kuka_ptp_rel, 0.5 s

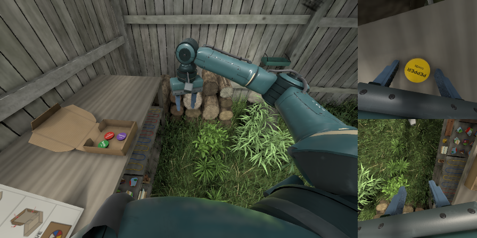R joints 79 44 -68 97 83 -106 59, 481 -224 1082, 0 -1 -100, 16 99 -1, 50. L joints 46 89 -125 42 155 -41 -129, 77 803 836, -9 15 -98, 84 54 1, 78. Torso joints 475. Base. Camera 105 -33 1407, 67 -29 -69, -39 -92 0

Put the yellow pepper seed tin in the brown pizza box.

L: PTP_REL {A1 0.13, A2 0.12, A3 0.18, A4 0.23, A5 -0.52, A6 0.10, A7 0.32}
L: GRIP(22.8)
